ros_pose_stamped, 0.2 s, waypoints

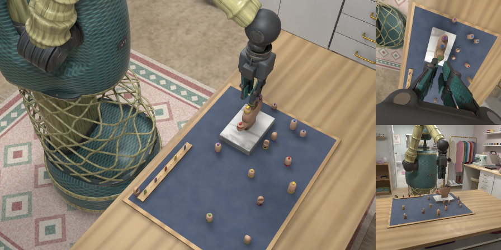R 705 -125 217, 0 -1 -100, 99 -17 0, 13. Camera 912 -982 1168, -26 56 -79, 90 43 1
pose: {position: {x: 0.7050, y: -0.1249, z: 0.2172}, orientation: {x: 0.764, y: 0.645, z: -0.004, w: 0.003}}
gripper: {position: 0.0130}

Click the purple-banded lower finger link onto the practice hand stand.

pose: {position: {x: 0.6888, y: -0.1991, z: 0.1654}, orientation: {x: 0.726, y: 0.688, z: -0.004, w: 0.002}}
